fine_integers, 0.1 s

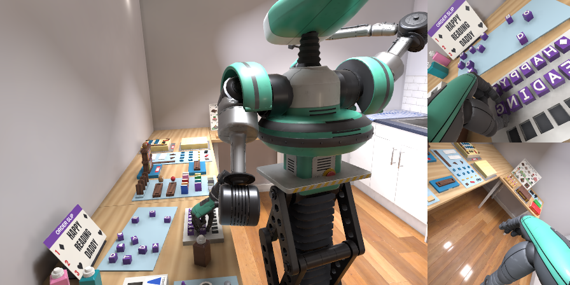R 413 -241 526, 0 0 -100, 100 0 0, 96, tips 15 -12 123, 21 106 124, 4 106 125, -13 107 122, -28 104 102. L 190 304 35, 0 0 -100, -22 -97 0, 9, tips 15 -30 124, 15 -64 125, 7 -45 63, -10 -43 56, -22 -41 51. Base. Camera -696 509 606, 93 -28 -25, -30 -95 -5
41331,-24101,52597,-22199,-22212,15,9600,1493,-1202,12307,2112,10564,12424,394,10632,12533,-1255,10667,12163,-2816,10435,10223,18989,30383,3502,31193,-3526,-17,950,1539,-2974,12411,1517,-6376,12528,653,-4471,6262,-1037,-4302,5560,-2192,-4148,5096,0,0,0

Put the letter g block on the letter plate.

41322,-24112,52597,-22198,-22212,18,9600,1492,-1200,12307,2112,10562,12425,393,10631,12533,-1256,10666,12164,-2816,10434,10224,18981,30385,3050,31192,-3532,-16,0,1838,-5524,11461,2018,-3766,11477,649,-4424,6288,-1037,-4302,5658,-2133,-4082,5108,-4,2,3
